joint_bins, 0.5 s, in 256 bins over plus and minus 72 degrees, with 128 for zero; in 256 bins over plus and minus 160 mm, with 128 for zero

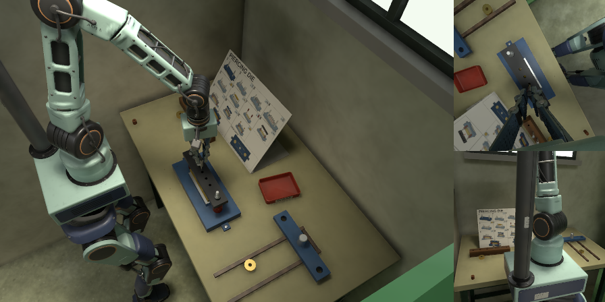R joints -31 11 -54 132 13 42 -107, 342 -111 201, 0 0 -100, -96 27 0, 12. Torso joints 414. Base. Camera 88 -711 1099, 30 52 -80, 88 -48 2

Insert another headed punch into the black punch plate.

129 129 128 128 130 127 126 0 128 128 128 128
